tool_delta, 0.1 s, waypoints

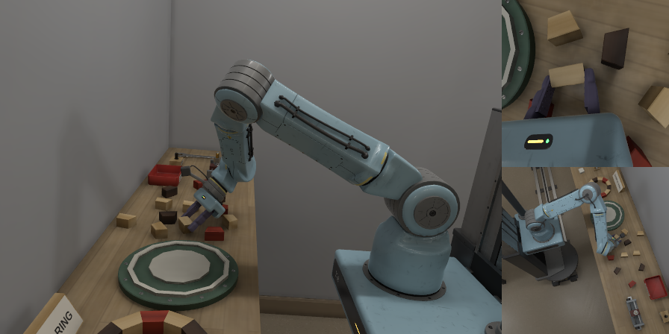R -134 440 941, -65 68 -35, -48 -1 88, 46. Camera 1315, 2 29 96, 100 -8 0

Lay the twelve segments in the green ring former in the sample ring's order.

R506499497500483500475
